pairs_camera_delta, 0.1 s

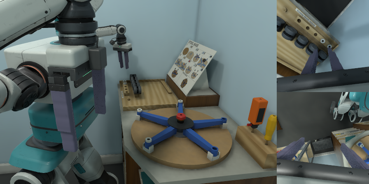R -105 66 427, 0 92 39, 22 -38 90, 128. L -98 -181 1461, 7 87 49, -84 -21 50, 35. Base. Camera 1350, 0 -92 -39

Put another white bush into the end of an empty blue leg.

R: position x=+0 y=+0 z=+0 rotation rx=-0.1 ry=+0.0 rz=+0.0 | L: position x=+0 y=+53 z=+24 rotation rx=+0.4 ry=+0.0 rz=+0.2 | base forward=+0 left=+0 turn_left=+0.0
